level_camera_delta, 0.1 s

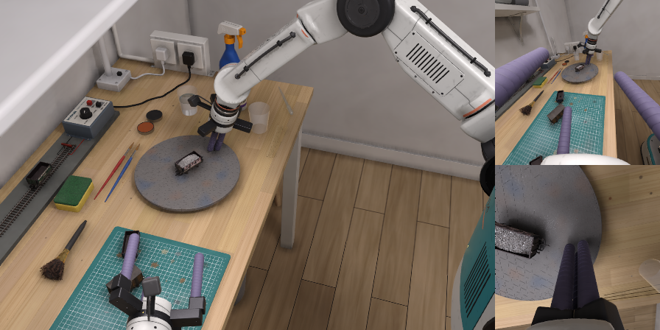R -110 927 1037, -26 95 16, -29 -24 93, 8. L -163 723 513, 0 7 100, 100 -7 0, 116. Camera 1767, -1 69 72, 100 2 0

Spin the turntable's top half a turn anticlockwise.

R478503516501500502492 L500500500500500500500
